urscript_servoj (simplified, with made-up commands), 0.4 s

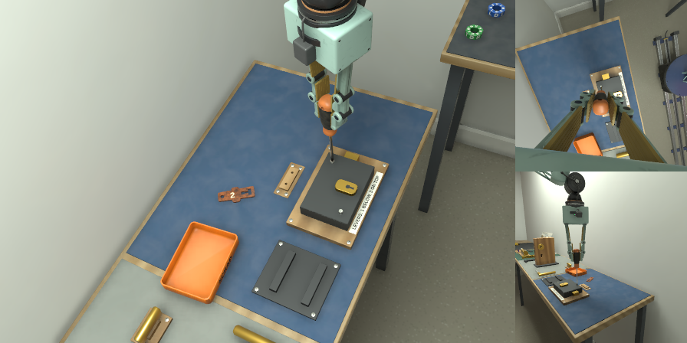R joints 16 49 67 -1 64 -82, 955 -267 214, 0 -1 -100, -91 41 0, 32. Torso joints 146. Camera 683 345 990, 35 -46 -82, -88 -45 -13
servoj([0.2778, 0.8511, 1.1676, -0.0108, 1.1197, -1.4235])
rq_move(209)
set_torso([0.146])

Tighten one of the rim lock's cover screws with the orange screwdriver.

servoj([0.2782, 0.8562, 1.1618, -0.0103, 1.1278, -0.7415])
rq_move(255)
